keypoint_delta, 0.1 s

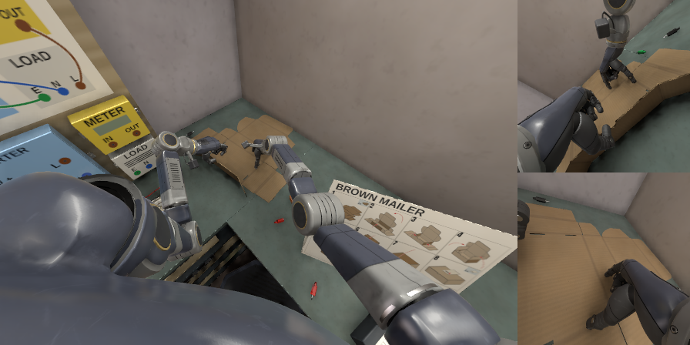R -19 649 537, -24 97 -3, -14 -1 99, 63, tips 15 -7 124, 15 97 126, 6 44 74, -10 41 66, -21 40 59. L -174 583 479, 15 98 16, -75 22 -62, 14, tips 17 -26 107, 17 -67 108, 6 -43 74, -10 -41 66, -21 -39 60. Base. Head 20 55. Camera 664, 0 82 57, 100 0 0

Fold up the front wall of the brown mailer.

R500516496499499513502501483t497517502i500501499m500500500r500500500l500500500 L466505512503500499490503500t500498499i500500500m500500500r500500500l500500500 B500500500
